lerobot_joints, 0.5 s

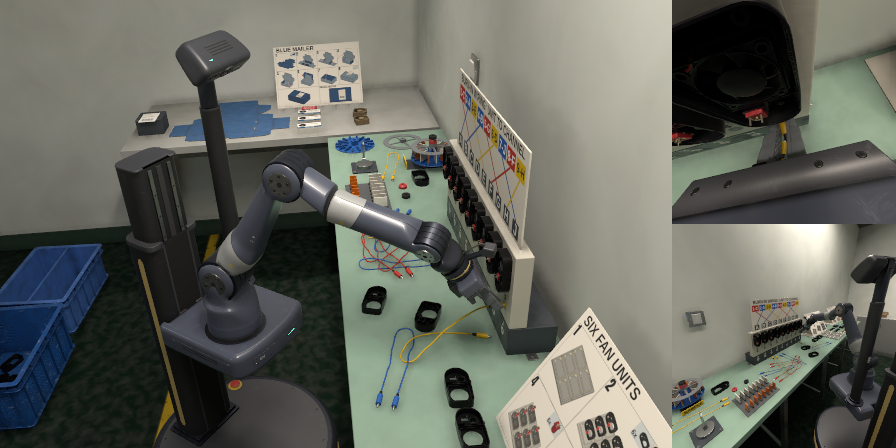R joints -11 41 64 25 40 -39, 699 190 121, 52 38 -76, 59 -80 0, 10. Torso joints 355. Base. Camera 1049 -874 956, -51 70 -49, 83 56 -6
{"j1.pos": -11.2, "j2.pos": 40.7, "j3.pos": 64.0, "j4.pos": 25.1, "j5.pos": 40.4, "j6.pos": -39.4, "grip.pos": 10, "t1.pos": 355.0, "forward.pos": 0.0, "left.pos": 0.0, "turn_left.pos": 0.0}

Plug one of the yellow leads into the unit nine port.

{"j1.pos": -11.0, "j2.pos": 40.3, "j3.pos": 64.9, "j4.pos": 26.4, "j5.pos": 39.3, "j6.pos": -40.6, "grip.pos": 21, "t1.pos": 355.0, "forward.pos": 0.1, "left.pos": 0.0, "turn_left.pos": 0.0}
